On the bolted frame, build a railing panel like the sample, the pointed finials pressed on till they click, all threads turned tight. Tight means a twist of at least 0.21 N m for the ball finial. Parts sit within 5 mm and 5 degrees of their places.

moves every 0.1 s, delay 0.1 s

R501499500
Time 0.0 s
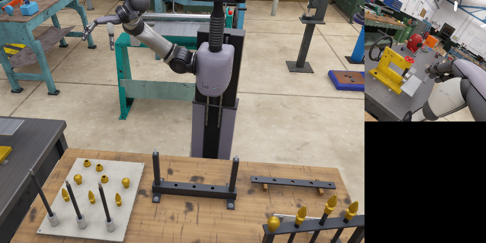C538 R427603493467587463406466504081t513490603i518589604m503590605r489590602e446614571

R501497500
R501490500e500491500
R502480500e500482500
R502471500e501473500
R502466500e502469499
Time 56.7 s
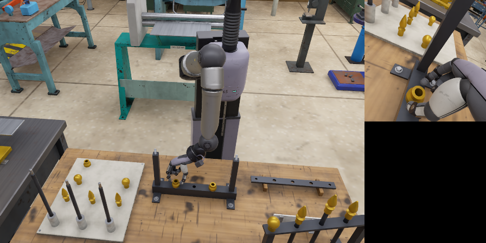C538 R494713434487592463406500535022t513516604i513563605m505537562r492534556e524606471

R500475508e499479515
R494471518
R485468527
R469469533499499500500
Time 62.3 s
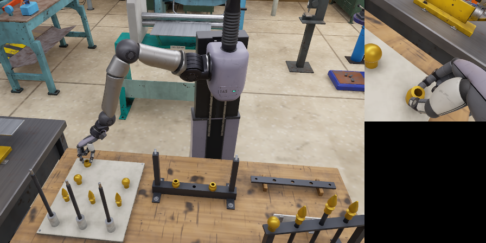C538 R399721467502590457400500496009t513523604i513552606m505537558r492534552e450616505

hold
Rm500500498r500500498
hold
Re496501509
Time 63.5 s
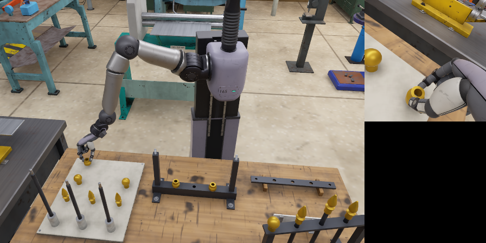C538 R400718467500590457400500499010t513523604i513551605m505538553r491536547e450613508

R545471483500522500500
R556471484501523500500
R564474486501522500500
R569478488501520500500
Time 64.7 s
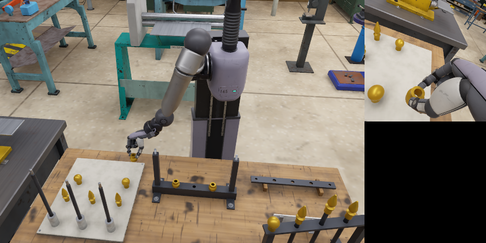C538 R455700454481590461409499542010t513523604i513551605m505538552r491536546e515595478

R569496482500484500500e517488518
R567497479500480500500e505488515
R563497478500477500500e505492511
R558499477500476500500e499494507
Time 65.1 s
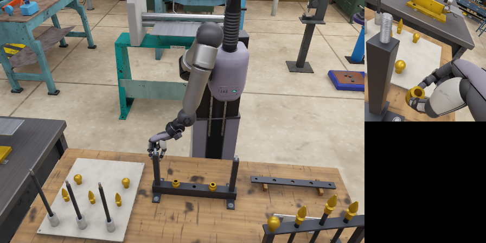C538 R474699449486590459405499531010t513523604i513551605m505538552r491536546e523592483

R553500477500475499500e498497503
R548502478500475499500
R543504478500475499500
R539506479500475500500
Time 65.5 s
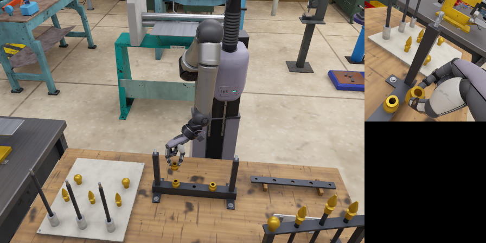C538 R494699441498590457400499502010t513523604i513551605m505538552r491536546e523591485

R535510480500475500500
R531515482500475500500
R525519485500475500500
R517523489500477500500
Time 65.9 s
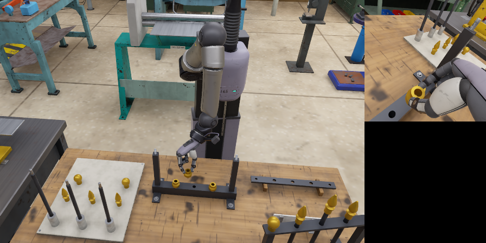C538 R506702434510590459403499475010t513523604i513551605m505538552r491536546e525593483

R511524493500481500500
R506522497500487499500
R503517499t502513497i501490497
hold
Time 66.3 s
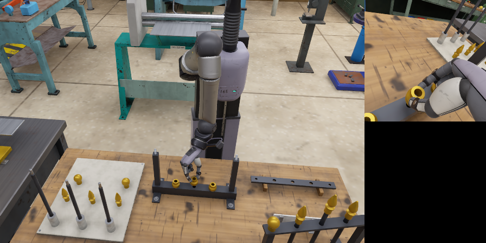C538 R510708431518591462410499456010t513523604i513551605m505538552r491536546e521599476

hold
hold
hold
R501500501
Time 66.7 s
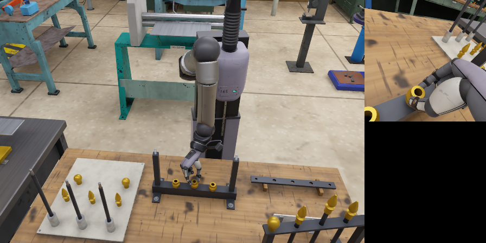C538 R511712431520590462412500453009t514523604i513552606m505538552r491536546e520601474

R501502501499500501500
R501504502
R501506502498500501500
R501505502499500501500
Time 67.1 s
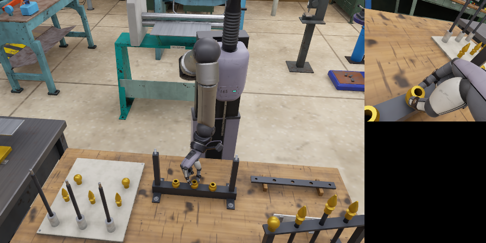C538 R511713431519590462412499453009t514523604i513552606m505538552r491536546e520602474

R500504501
hold
Rt500511497
hold
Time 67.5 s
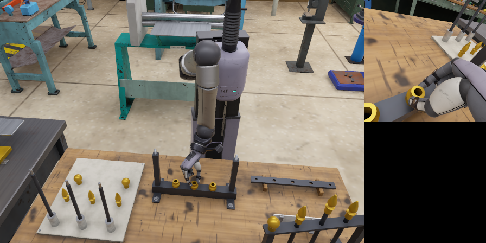C538 R511714431519590461412498453009t514523604i513552606m505538552r491536546e520603472

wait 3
R500500501
hold
hold
R501500501t500509498i502491498
Rt500503499i501497499
Rt500499500i500501500
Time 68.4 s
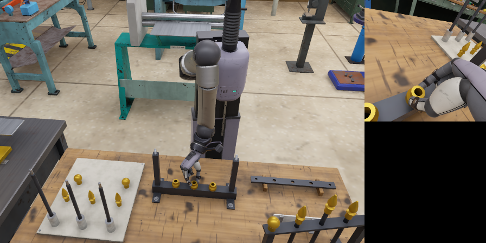C538 R510714432519590461412498453009t513523604i513552606m505538552r491536546e520603472

Rt500498500i499502500
Rt500497500i499503500
Rt500496500i500504500
Rt500493500i500509499m500499504r500499504
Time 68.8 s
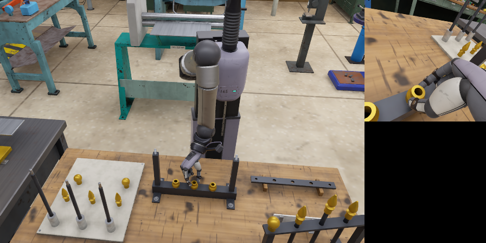C538 R511714432519590461412498453013t513521604i513555606m505538552r491536546e520604472

Rt500496500i500507499m500499505r500499505
Ri500505500r500500506
Rt499500500m500500505r501499505
Rm500500505r501499504
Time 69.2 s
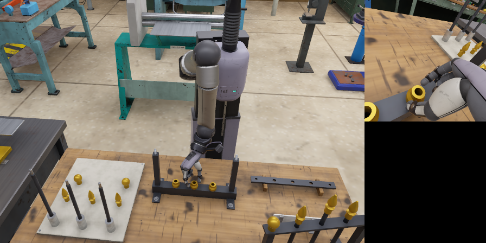C538 R511714432519590461412498453021t513516604i513563605m505537557r491535551e520604472

hold
Rm500500503
Rr500500501
hold
R500497501
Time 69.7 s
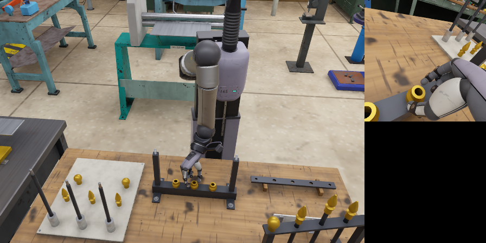C538 R511714432519590461412498453021t512516604i513563606m505537562r492534555e520604472

R500494501
R500488501
R501483501
R501482500
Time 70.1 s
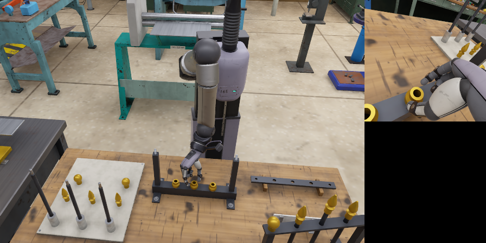C538 R510713432519590461412498453021t512516604i513563606m505537562r492534555e520602473

R501485500
hold
hold
R501498501
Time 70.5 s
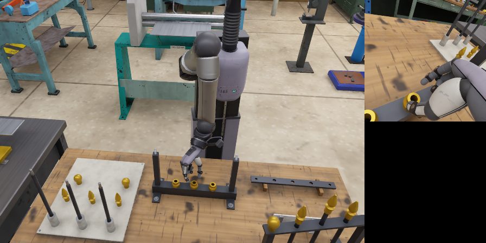C538 R510708432519590461412498453021t512516604i513563606m505537562r492534555e520598476

hold
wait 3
Rt500497501i500503501m500500504
Rt500489501i502512501m499504519
Rt500480501i504521500m499521536
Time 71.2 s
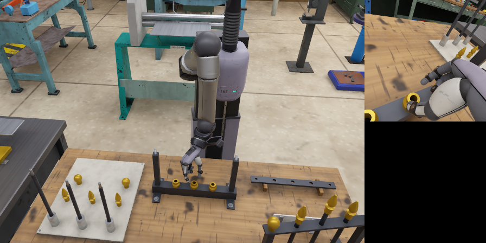C538 R511708432519590461412498453021t512516604i513563606m505537562r492534555e521598477

Rt500477498i505522498m499541537
Rt500483497i506515497m501550524
Rm501534508
Rm501519501
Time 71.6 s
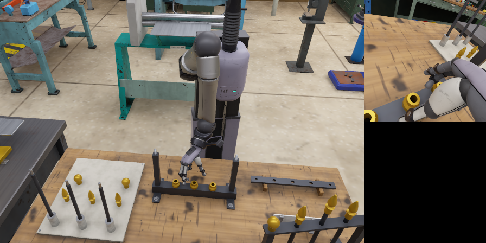C538 R511708432519590461412498453073t512493604i518586605m504571604r492534555e521598477

hold
hold
hold
hold
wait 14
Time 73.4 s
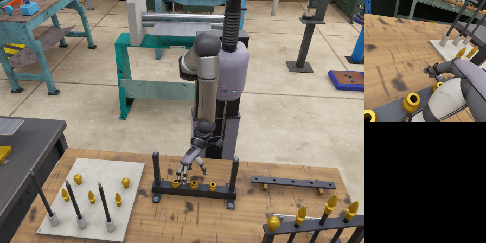C538 R511708432519590461412498453081t512490603i520588605m505590605r492534555e521598477

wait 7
R499493498498500500500t500511502i500494501m500494500
R498485494497500499500t500517502i500488501m500488500
R494472487493500498500t500516501i500489500
R490461480490500496500t500512500m500489500
R483451475486501494500t500510500i500494499m500488500
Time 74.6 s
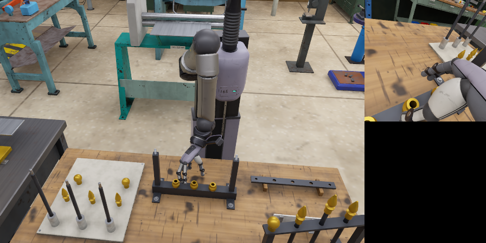C538 R510704430519589459412497453062t512504605i520576607m505580605r492534555e519596479

R476445472484501493500t500508500i500490500m500488500
R468443473482502493500t500507500i500488500m500488500
R461444476481502493500t500505500i500500499m500500499
R452449481480503492500t501512498i500499499m500498499r500500498
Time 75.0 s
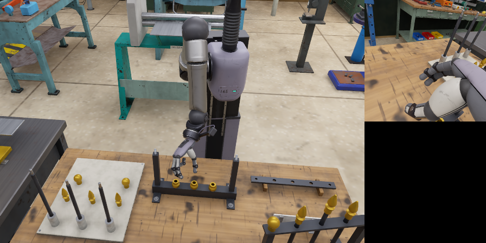C538 R505691422524581447411496454043t512513605i520569606m505568606r492534555e509588486

R445457486480504492500t501500500i500498500m500498500r499500500
R437469492480504491500t501505499i500492500m500493499r500500499
R431481496480505492500t500495500i500498500m500498500r500500501
R429497499480505491500i500499500m500499500
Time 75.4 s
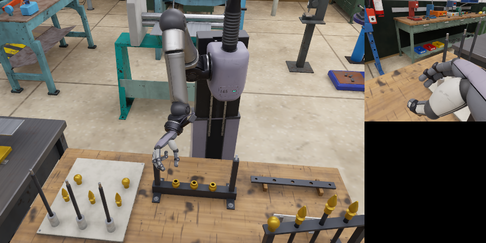C538 R487673415528564429409494458032t513519604i520564605m505564605r491534555e489586495

R429511501480506491500
R431524500479507491500
R435534498479508491500
R440543493478508491500
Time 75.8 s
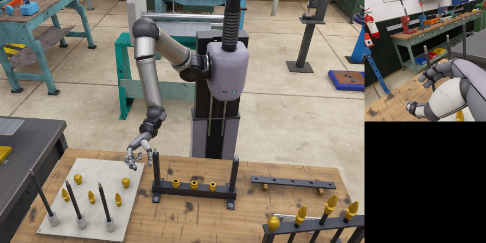C538 R465674414529544415406495465034t513516604i520563605m505563605r492534555e465597501

R446547488478508491500
R455546483480508492500e466583494
R461541479482509493500e482571487
R469534476484509495500e500555472
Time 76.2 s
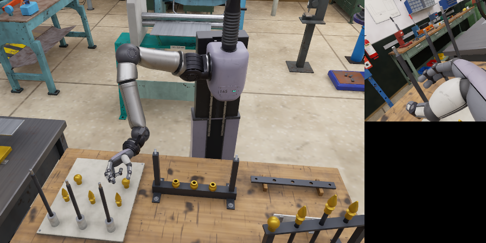C538 R447687410525521406404497474035t513516604i520563605m505563605r492534555e449622501

R480526472485508495500e513541462
R491519470488506496500e520530459
R501512470e520521465
R505506473
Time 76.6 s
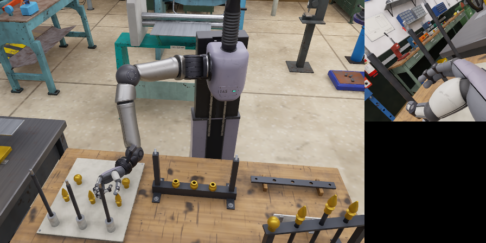C538 R438695402518503402402498482035t513516604i520563605m505563605r492534555e450637492

R506501477
R505499482
R503499488500500499500
hold
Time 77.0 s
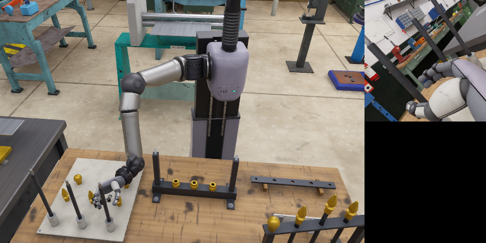C538 R439697394516500401401499484035t513516604i520563605m505563605r492534555e455640484

hold
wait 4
R502498501
hold
hold
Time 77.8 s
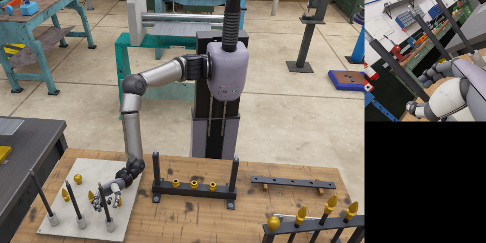C538 R440697393516500401401500484035t513516604i520563605m505563605r492534555e456640483

hold
Rt500501500i498497500m498496500
Rt500508501i499496501m498496501
Rm498496501
Rt500508501i500496501m499496501
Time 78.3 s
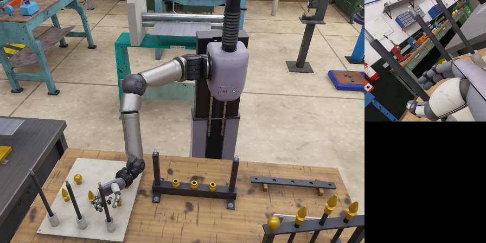C538 R440697393516500401401500484031t513517604i519561605m504560605r492534555e456640483

Rt501510500i500496500m500495500
Rt501511499i500495500m500494499
Rt502511499i500494500m500494499
Ri499494500m500494499
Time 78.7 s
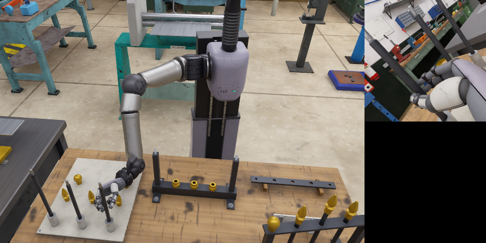C538 R440697393516500401401500484012t514530605i519555606m503554606r492534555e456640483

Rt501508498i499493499m501494499
Rt501511496i499492497m501494498
Rt500512496i499492498
Rt500514496
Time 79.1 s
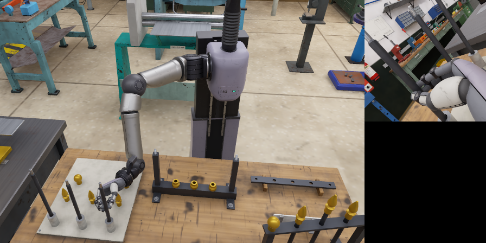C538 R440697393516500401401500484008t514532605i518552606m503552606r492534555e456640483

Rt499515495
Rt499516494
R501498501
R501495500
R501491501
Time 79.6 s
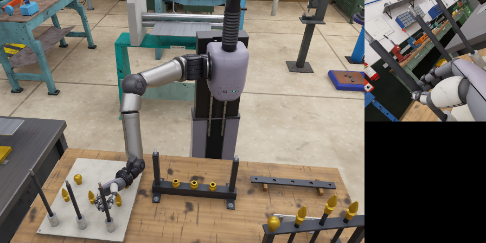C538 R440697393516500401401500484007t513533605i518553607m503553606r492534555e456640483

R501482501
R501473501
R501467501
R501465501
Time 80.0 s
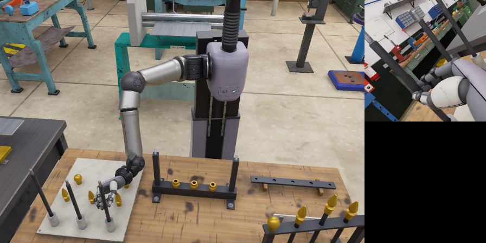C538 R440694393516500401401500484007t512534605i518553607m503553606r492534555e455638485

R501470501
R501477501
hold
hold
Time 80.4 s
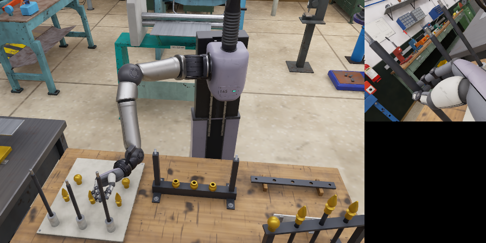C538 R440684393516500401401500484007t512534605i518553607m503553606r492534555e452633490

hold
hold
R502490501499499501500
R504481503
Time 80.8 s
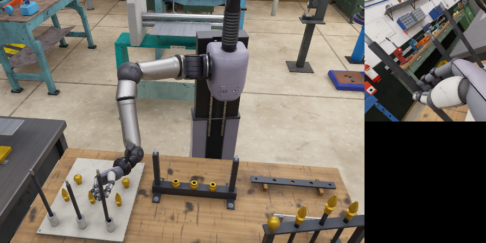C538 R440682393516500401401500484007t512534605i518553607m503554606r492534555e452632491

R511467508500497500500
R520457514500496499500
R532450520500495499500
R543449524500495500500
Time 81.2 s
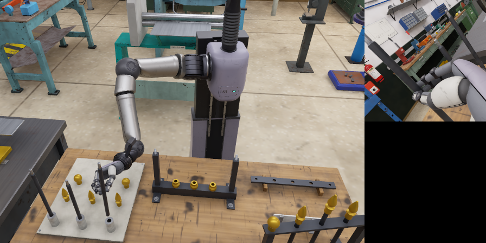C538 R442675394518500402402500482007t512534605i518553607m503554606r492534555e449628496

R553454526500496500500
R559460526500497500500
R565471525
R569483524500500499500
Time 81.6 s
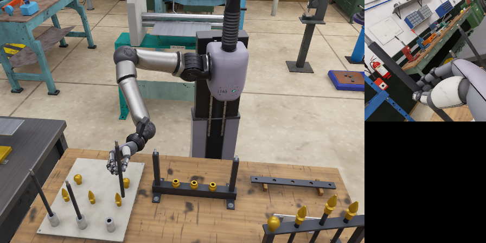C538 R456661402523501403403501477007t512534605i518553607m503554606r492534555e447621506

R572496523500502499500
R572507522500503499500
R571516522500505500500
R570522523500506500500
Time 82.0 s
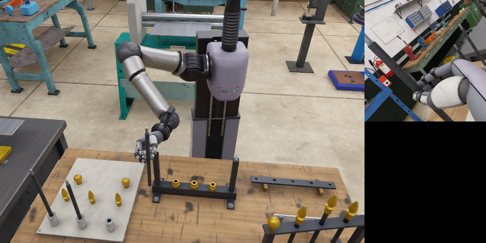C538 R478657409521500402402502479007t512534605i518553607m503554606r492534555e452617500

R570526525500507500500
R568528526500508499500
R561526525500509499500e557519443
R554524523501508499500e570505452
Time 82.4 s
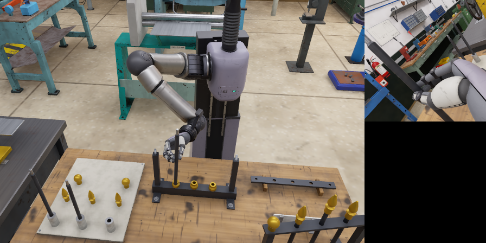C538 R498665415514501401401502486007t512534605i518553607m503554606r492534555e465618481

R547521521500508499500e588489461
R548520523500510500500e608480470
R552521527499513500500e616486480
R551521528499513500500e607497491
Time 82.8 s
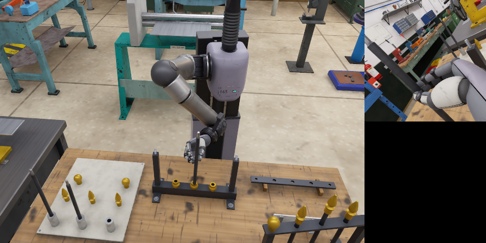C538 R514673422505501400400504495007t512534605i518553607m503554606r492534555e490617467

R545519526499512500500e587505499
R531517519500509500500e560509502
R518515512e538509502
R508512506e521507501
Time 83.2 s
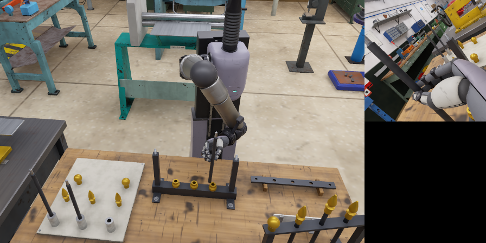C538 R527678429493500400400503507007t512534605i518553607m503554606r492534555e519618464

hold
R501502501500501500500
hold
hold
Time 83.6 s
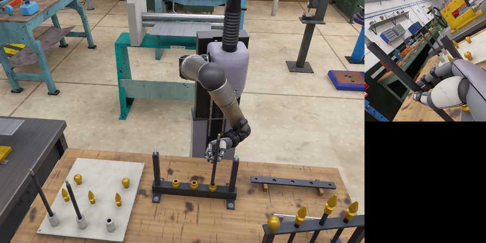C538 R530682431490501401401503510007t512534605i518553607m503554606r492534555e525619464

hold
R500500500500500499500e501499501
R500501500500500498500e505496503
Re507495504
R500501501500500498500
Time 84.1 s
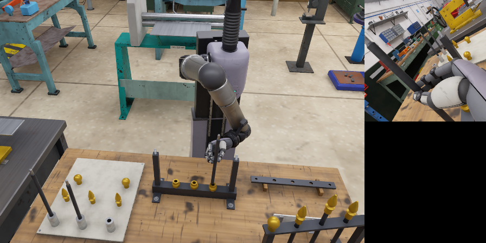C538 R530683431489501401401504511007t512534605i518553607m503554606r492534555e525619465

R500500501500500498500e505496503
hold
hold
hold
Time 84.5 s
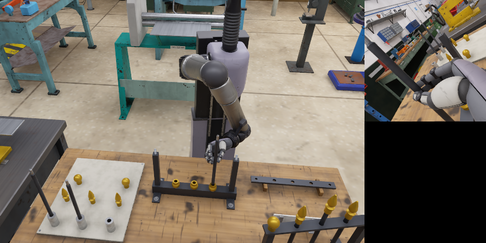C538 R530683430489501401401506511007t512534605i518553607m503554606r492534555e527618466

hold
R501500501e504499502
R501501502499500500500e508499503
R501503502e512500504
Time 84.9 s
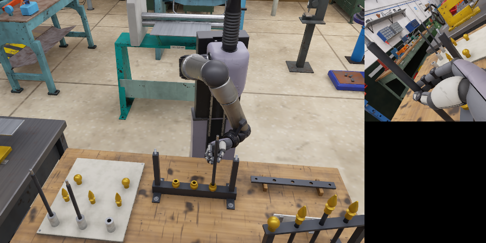C538 R530683430489501401401507511007t512534605i518553607m503554606r492534555e527618466

R500505502e512502503
R500508501e510506501
R501511501e508510499
R501514501
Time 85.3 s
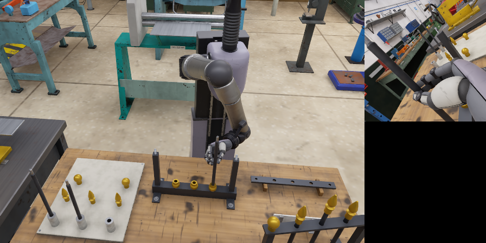C538 R530685431489500401401507511007t512534605i518553607m503554606r492534555e531618467

R501517501
R500520501
R500522501
R500522501
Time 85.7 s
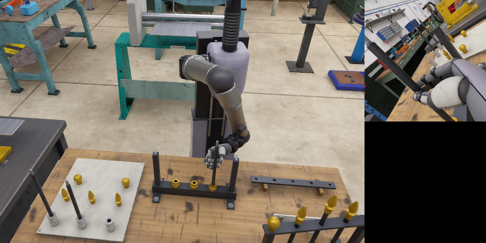C538 R530691431489500401401507511007t512534605i518553607m503554606r492534555e533623466

R501520501
R501515501
R501510501
hold
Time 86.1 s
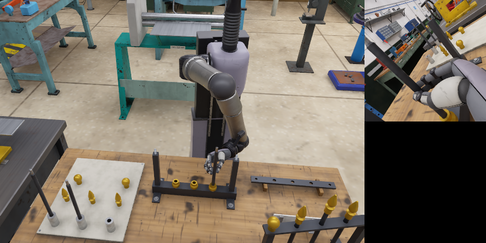C538 R530697431489500401401507511007t511534605i518553607m503554606r492534555e534629464

hold
R500500501
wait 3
Rt499502499i500494498m500495498
Rt500501500i500498500m500498500
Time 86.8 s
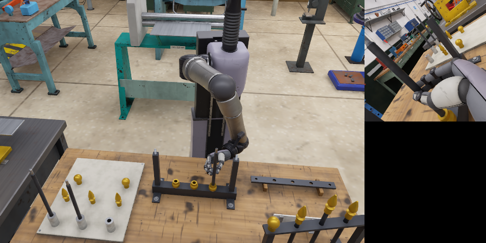C538 R530698431489501401401507511007t512534605i518553607m503554606r492534555e534630464

Rt500499500i500501500m500501500
Rt500500499i499503500m500503500
Rt500498500i499504500m500504500
Rt500497500i499505500m500505500
